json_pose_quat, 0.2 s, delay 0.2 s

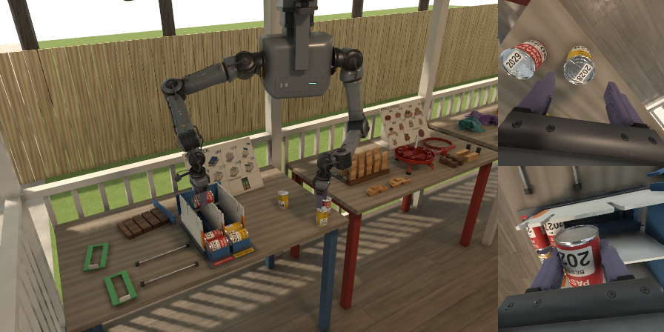R 344 -489 1024, 0 1 -100, -91 -40 0, 53. L 295 71 930, 1 -3 -100, 86 -51 2, 74. Base. Camera 1746 -396 1872, -89 8 -44, 11 99 -4
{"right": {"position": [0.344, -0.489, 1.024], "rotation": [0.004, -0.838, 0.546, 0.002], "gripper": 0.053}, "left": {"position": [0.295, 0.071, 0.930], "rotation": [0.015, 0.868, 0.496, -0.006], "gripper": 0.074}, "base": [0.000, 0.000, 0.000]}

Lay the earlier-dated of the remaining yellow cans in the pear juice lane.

{"right": {"position": [0.344, -0.489, 1.023], "rotation": [0.001, -0.837, 0.547, 0.000], "gripper": 0.042}, "left": {"position": [0.296, 0.078, 0.918], "rotation": [0.001, 0.868, 0.496, -0.004]}}
